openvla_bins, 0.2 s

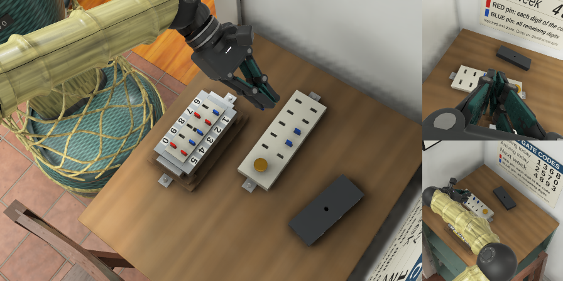R 95 -78 803, 67 63 39, -60 77 -22, 3. Camera 858, -11 -35 -93

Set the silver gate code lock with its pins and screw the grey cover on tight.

95 122 132 128 128 128 0
